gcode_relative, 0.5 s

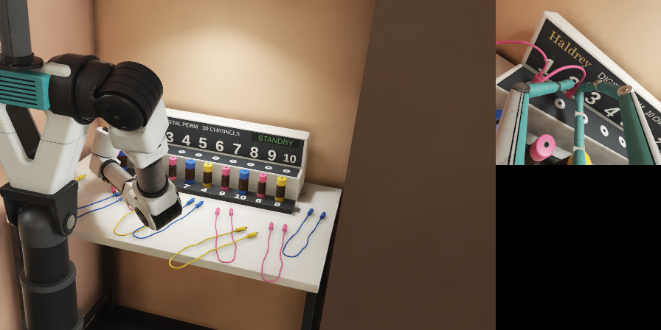R 726 65 146, 97 -3 -24, 0 -99 14, 4, tips 0 -15 197, 3 3 196, -5 5 197. Base. Camera -886 -646 864, 88 19 -43, 25 -97 8

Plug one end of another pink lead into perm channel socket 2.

G91 G1 X-0.2 Y-0.5 Z-9.4 A0.5 B0.2 C0.0 S13.0
M100 (thumb) 0.0 1.1 0.0
M100 (middle) 1.7 0.0 -0.6
